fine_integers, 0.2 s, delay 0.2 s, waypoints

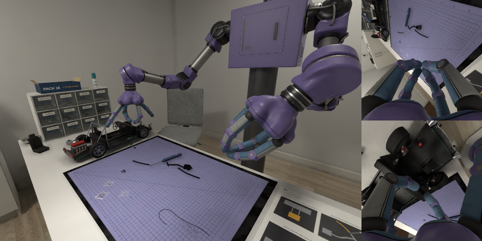R 579 -504 97, 6 0 -100, -2 100 0, 23, tips 0 -22 163, 145 0 158, 0 21 163, -146 0 157. L 680 119 171, 21 -64 -74, -83 28 -47, 8, tips 0 14 179, 13 0 179, 0 -14 178, -13 0 179. Camera 1080 288 390, -72 -62 -31, -65 76 -3
57868,-50437,9671,-235,30796,24,2334,0,-2163,16304,14535,-5,15790,5,2131,16279,-14623,-1,15705,68010,11934,17123,14528,-23783,10402,804,0,1385,17879,1335,22,17885,1,-1378,17847,-1333,22,17884

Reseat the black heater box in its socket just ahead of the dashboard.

57882,-50417,7940,-241,30790,12,2372,0,-2156,16308,14568,-5,15760,5,2138,16326,-14632,-1,15695,68010,11888,17109,14528,-23782,10402,810,0,1387,17936,1333,35,17887,1,-1396,17857,-1331,35,17886
